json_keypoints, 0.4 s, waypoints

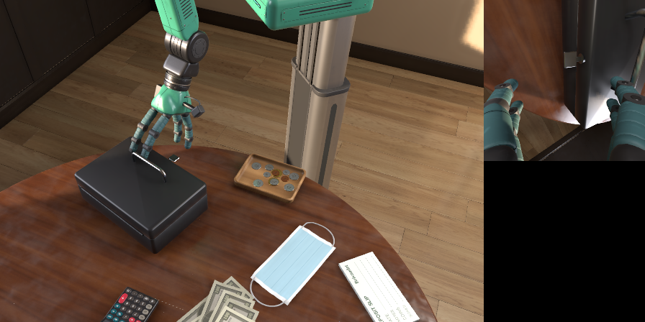R 449 229 71, 38 22 -90, 77 46 44, 126, tips 18 -74 147, 18 74 147, -18 74 147, -18 -74 147. Camera 556 1055 821, -25 -67 -70, -94 35 0
{"arm": {"points": [403.6, 203.2, 179.2, 392.4, 196.0, 39.4, 505.5, 262.9, 103.2], "thumb": [18.4, -73.9, 146.7], "index": [18.4, 73.7, 146.7], "middle": [-18.4, 73.7, 146.7], "ring": [-18.4, -73.7, 146.7]}}

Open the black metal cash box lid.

{"arm": {"points": [419.0, 212.3, 185.6, 407.8, 205.3, 45.7, 520.9, 272.1, 109.6], "thumb": [18.4, -73.8, 146.7], "index": [18.4, 73.6, 146.7], "middle": [-18.4, 73.6, 146.7], "ring": [-18.4, -73.6, 146.7]}}
